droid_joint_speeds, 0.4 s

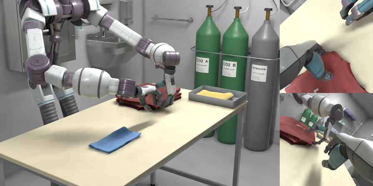R joints 68 37 -63 72 125 -51 -79, 774 -82 88, 8 46 -89, 16 87 47, 31, tips 21 32 153, 30 83 154, 6 84 155. L joints 69 26 -58 78 59 -100 41, 686 100 65, -69 1 -73, -73 1 69, 72, tips 21 -11 153, 30 -104 155, 5 -104 155. Torso joints 527. Base. Camera 1875 -1728 764, -56 78 -29, 81 58 0

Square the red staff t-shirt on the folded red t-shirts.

[0.00, 0.00, 0.00, 0.00, 0.00, 0.00, 0.00, 0.75, 0.000, 0.000, 0.000, 0.000, 0.000, 0.000, 0.000, 0.000, 0.000, 0.08, -0.07, 0.02, -0.17, 0.11, -0.15, -0.06, 0.39, 0.000, 0.000, 0.000, 0.000, 0.000, 0.000, 0.000, 0.000, 0.000, 0.000, 0.000, 0.000, 0.000]
